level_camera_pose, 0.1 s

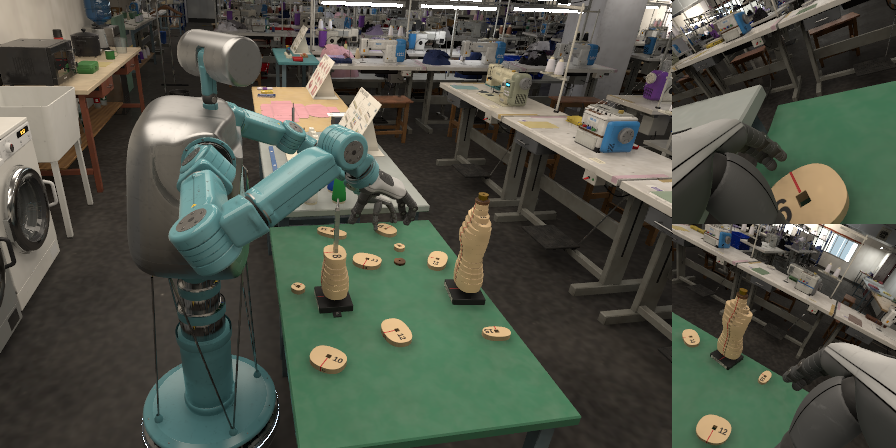R 111 444 898, -6 95 30, 98 0 20, 96, tips 15 -11 123, 21 103 125, 4 104 125. L 225 833 1637, 20 95 -23, -74 -1 -68, 88, tips 15 5 124, 21 -98 125, 4 -98 125. Base. Camera 866, 2 46 89, 100 -4 0
R528611474494595530598500520096t500500500i500500500m500500500 L556708659520595477426499432088t500500500i500500500m500500500 B500500500

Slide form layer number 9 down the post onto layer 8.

Rt500499500i500501500 L556712659520595477426500432079t500494500i500505500m500505500
